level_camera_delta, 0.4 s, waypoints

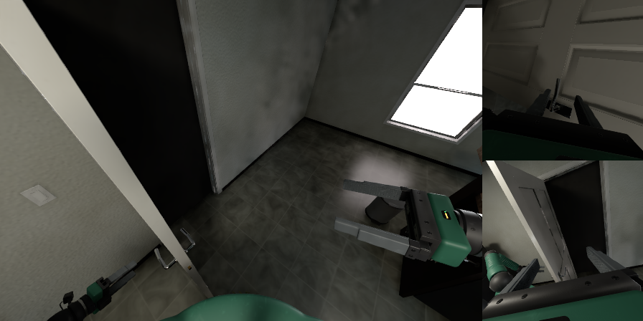R 216 296 191, -81 28 51, 55 9 83, 110. L -460 817 198, 44 45 78, 29 -89 35, 56. Base. Head 0 43. Camera 1907, 0 68 73, 100 0 0

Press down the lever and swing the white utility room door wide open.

done
